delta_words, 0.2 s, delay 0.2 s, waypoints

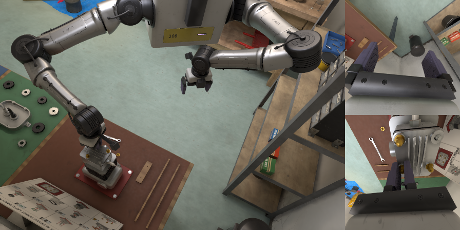R -189 919 439, 0 100 0, -35 0 -94, 11. L 194 845 685, 0 100 0, 98 0 22, 94. Base. Camera 1164, 10 84 54, 99 -12 0

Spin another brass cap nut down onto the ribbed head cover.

R up 1 tipaway 0 open 7 L near 1 B500500500
